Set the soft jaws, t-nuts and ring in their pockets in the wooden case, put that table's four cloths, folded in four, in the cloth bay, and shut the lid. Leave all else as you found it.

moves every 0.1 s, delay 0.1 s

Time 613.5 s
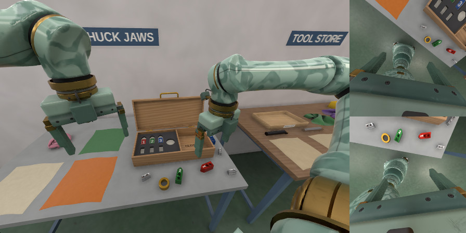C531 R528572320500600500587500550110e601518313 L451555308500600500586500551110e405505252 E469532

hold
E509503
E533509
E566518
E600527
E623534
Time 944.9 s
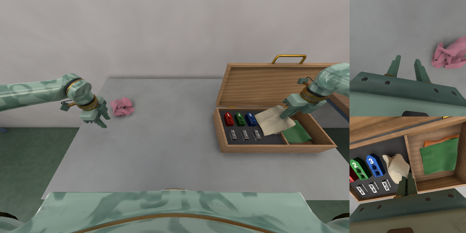C554 R628616329500600500600500499003e631548258 L415622329500600500502500600038e371542277 E500554

R523512500
R522512500
R522512500
R522512500
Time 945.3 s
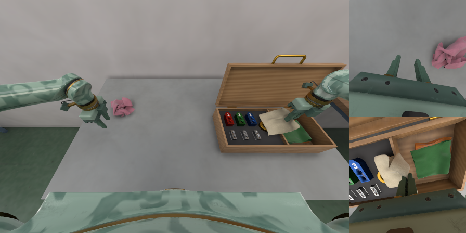C554 R637621329500600500600500499003e631549258 L415622329500600500502500600038e371542277 E500554

R523511500
R522512500
R521513500
R521513500
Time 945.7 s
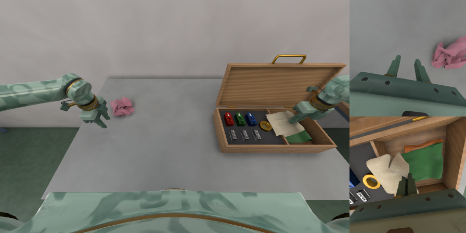C554 R647627328499600500600501499003e629553261 L415622329500600500502500600038e371542277 E500554

R521514500
R520514500
R519514500
R518513501
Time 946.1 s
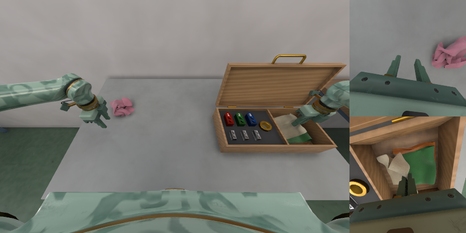C554 R655632328499600500600501499003e627556265 L415622329500600500502500600038e371542277 E500554

R515510501
R513508501
R511506500
R508505500
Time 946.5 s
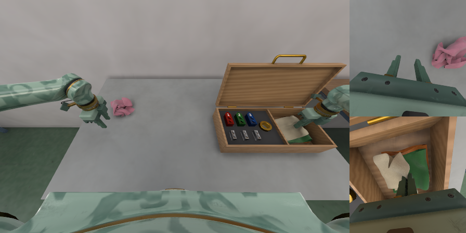C554 R662638328499600500600501499003e621560273 L415622329500600500502500600038e371542277 E500554

hold
hold
hold
R501500500500500500527
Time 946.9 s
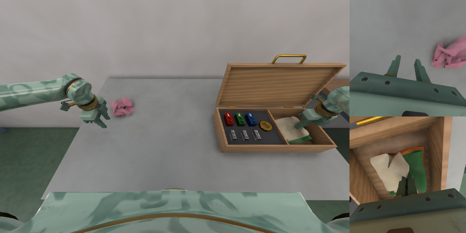C554 R663639328500600500600500499003e620561275 L415622329500600500502500600038e371542277 E500554

hold
hold
hold
R500499499
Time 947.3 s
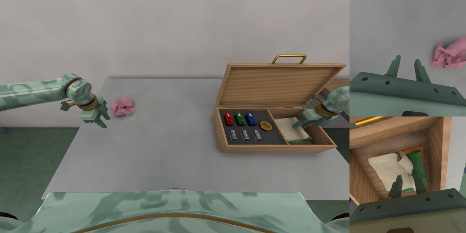C554 R663639328499600500600501499030e619561276 L415622329500600500502500600038e371542277 E500554

hold
hold
hold
R499496500
R499492500
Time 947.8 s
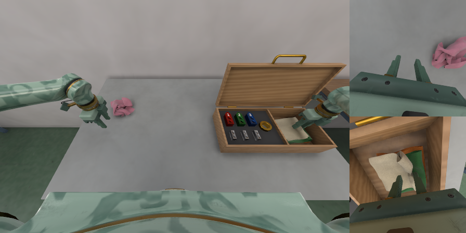C554 R663639328500600500600500498030e619561276 L415622329500600500502500600038e371542277 E500554

R500489499
R500487499
R499485499
R498483500
